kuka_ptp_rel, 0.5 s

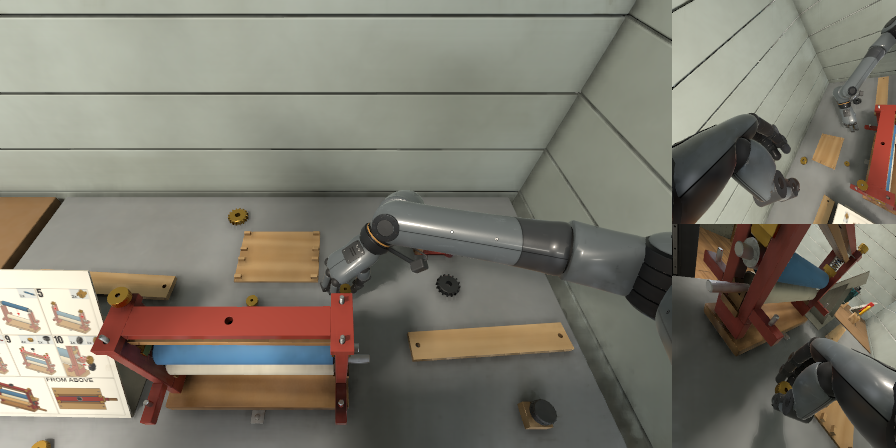R joints 53 48 -73 104 95 -53 -56, 452 -24 61, 1 0 -100, -33 94 -1, 15, tips 17 32 123, 25 62 124, 6 65 125, -13 41 57. L joints 90 130 -47 119 140 -83 -8, 371 350 586, 1 -1 -100, -82 57 -1, 37, tips 16 -20 123, 26 -73 125, 6 -74 124, -13 -40 67. Torso joints 688. Base. Head 0 50. Camera 127 0 677, 64 0 -77, 0 -100 0

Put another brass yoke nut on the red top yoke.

R: PTP_REL {A1 0.99, A2 0.90, A3 1.22, A4 1.39, A5 1.49, A6 -1.85, A7 0.43}
R: GRIP(0.0)
L: PTP_REL {A1 0.03, A2 0.08, A3 0.00, A4 0.04, A5 0.05, A6 0.00, A7 -0.02}
L: GRIP(36.8)
